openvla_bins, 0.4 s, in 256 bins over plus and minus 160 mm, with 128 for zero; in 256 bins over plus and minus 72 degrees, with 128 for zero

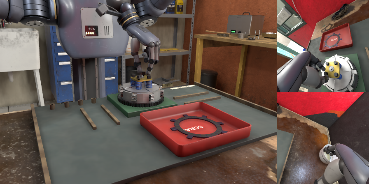R -341 -191 470, -2 95 31, 1 31 -95, 96, tips 15 -12 123, 21 106 124, 4 106 125, -13 107 122, -28 104 102. L 17 -67 708, -1 95 31, -85 -18 50, 5, tips 15 -33 125, 15 -61 126, 6 -44 74, -10 -40 66, -21 -40 59. Camera 268, 2 -95 -31

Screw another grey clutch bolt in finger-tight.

128 128 128 128 128 128 255 128 128 128 128 128 128 128 128 128 128 128 128 128 128 128 128 129 128 128 128 128 0 128 126 127 129 132 127 128 128 128 128 128 128 128 128 128
